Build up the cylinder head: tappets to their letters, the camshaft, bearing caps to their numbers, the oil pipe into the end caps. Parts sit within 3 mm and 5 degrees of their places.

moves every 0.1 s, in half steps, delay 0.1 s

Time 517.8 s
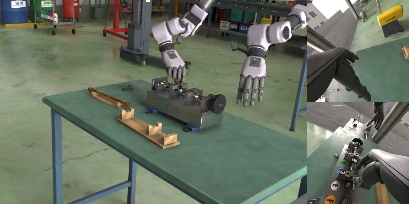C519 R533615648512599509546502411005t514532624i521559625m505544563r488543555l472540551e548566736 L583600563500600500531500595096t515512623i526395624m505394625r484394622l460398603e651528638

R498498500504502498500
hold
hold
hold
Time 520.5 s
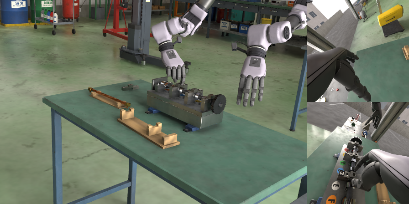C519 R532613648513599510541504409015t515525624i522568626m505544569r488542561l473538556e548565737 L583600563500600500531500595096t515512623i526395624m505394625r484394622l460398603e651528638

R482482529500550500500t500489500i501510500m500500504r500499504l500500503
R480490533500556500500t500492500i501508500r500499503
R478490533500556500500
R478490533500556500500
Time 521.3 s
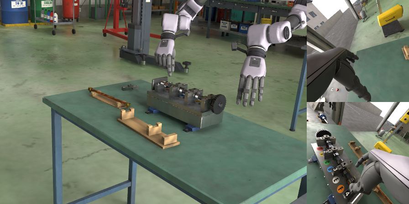C519 R523607662517599498463505407034t515513624i524580626m505544574r489540566l473538559e544557764 L583600563500600500531500595096t515512623i526395624m505394625r484394622l460398603e651528638

R480492533500556500500
R480492533502558500500
R478494535502558500500
R473502540502558502500
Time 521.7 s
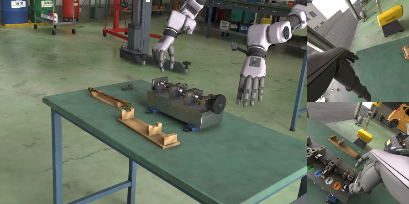C519 R519605669515599492428505431034t515513624i524581626m505544574r489540566l473538559e546555770 L583600563500600500531500595096t515512623i526395624m505394625r484394622l460398603e651528638

R469512546502556502500
R465524554502556500500
R460530563500558500500
R458532565500556502500
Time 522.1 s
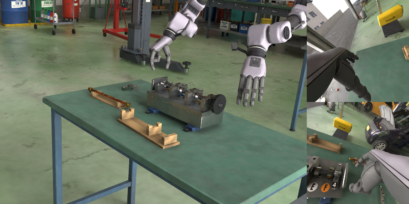C519 R512608680510599487405505468034t515513624i524581626m505544574r489540566l473538559e549555774 L583600563500600500531500595096t515512623i526395624m505394625r484394622l460398603e651528638

R458534563502556502500
R458534563502556500500
R458534563502558500500
R456534565502558500500
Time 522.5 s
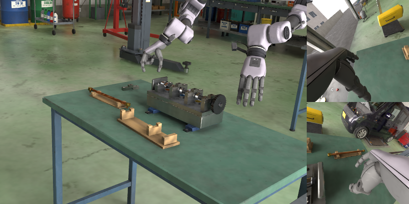C519 R502616694503599485401505510034t515513624i524581626m505544574r489540566l473538559e550553777 L583600563500600500531500595096t515512623i526395624m505394625r484394622l460398603e651528638

R460534561502556500500
R458534563502558502500
R458532563502558502500
R458532563502556500500
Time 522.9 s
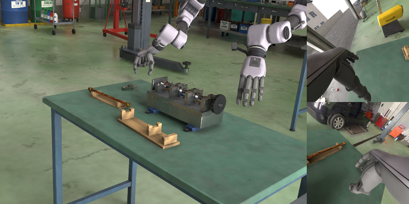C519 R493623708497599486414504551034t515513624i524581626m505544574r489540566l473538559e548553776 L583600563500600500531500595096t515512623i526395624m505394625r484394622l460398603e651528638

R458532563502556500500
R458532561500556502500
R462532559502554502500
R471532544502546500500
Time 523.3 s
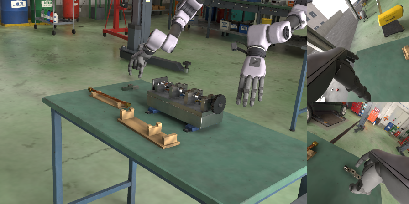C519 R484630722491599489443504582034t515513624i524581626m505544574r489540566l473538559e545553772 L583600563500600500531500595096t515512623i526395624m505394625r484394622l460398603e651528638

R478532529502540500500
R491530515500530500500
R498528504500518500500
R500518500502508500500
